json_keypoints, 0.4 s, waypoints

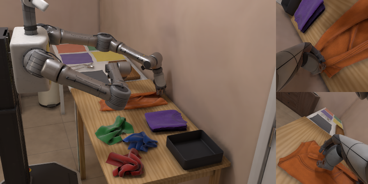R 513 66 865, 0 0 -100, -4 100 0, 30, tips 15 27 134, 25 73 135, 6 74 135, -11 74 131. L 802 101 826, 18 47 -86, -11 88 45, 0, tips 18 -45 132, 24 -61 135, 6 -59 134, -11 -57 132. Base. Camera 145 -1669 1747, 25 86 -44, 96 -26 4
{"right": {"points": [513.5, 66.0, 984.5, 514.6, 41.2, 864.4, 512.4, 91.3, 864.6], "thumb": [14.7, 27.4, 134.2], "index": [25.1, 73.4, 135.4], "middle": [6.4, 74.1, 135.3], "ring": [-11.4, 74.2, 131.3]}, "left": {"points": [779.5, 45.0, 929.8, 800.4, 109.9, 830.6, 802.7, 92.2, 821.5], "thumb": [17.9, -45.2, 132.0], "index": [24.1, -60.5, 134.7], "middle": [6.5, -59.4, 134.4], "ring": [-10.9, -56.5, 131.7]}, "base": [0.0, 0.0, 0.000]}

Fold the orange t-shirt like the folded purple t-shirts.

{"right": {"points": [506.9, 87.3, 965.0, 511.1, 63.2, 845.0, 502.4, 111.2, 845.0], "thumb": [14.6, 27.6, 134.2], "index": [25.1, 73.8, 135.5], "middle": [6.4, 73.1, 135.3], "ring": [-11.4, 74.1, 131.4]}, "left": {"points": [780.0, 41.9, 927.3, 800.8, 107.7, 828.6, 803.1, 90.2, 819.4], "thumb": [17.9, -54.8, 128.4], "index": [23.0, -53.1, 132.1], "middle": [6.1, -57.8, 133.1], "ring": [-10.9, -57.2, 131.7]}, "base": [-0.4, -0.1, 0.001]}
